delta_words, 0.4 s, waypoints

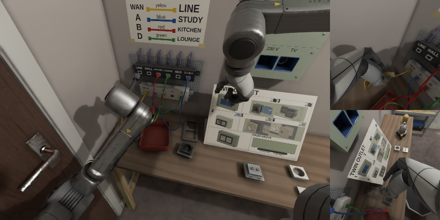R 203 292 427, -28 78 56, 82 49 -28, 11, tips 15 31 134, 16 70 135, 7 47 80, -11 44 71. L -147 390 518, 34 71 62, 90 -5 -44, 2, tips 16 -38 134, 17 -62 135, 7 -48 67, -11 -47 60. Base. Head -17 41. Camera 1423, 0 65 76, 100 0 0

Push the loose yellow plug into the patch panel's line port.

R right 0 tipaway 0 close 1t500500500i500500500m500500500r500500499 L right 22 up 7 away 71 tipnear 2 ccw 8 tipleft 1 close 2t504479493i504521491m500500500r500500500 B500500500
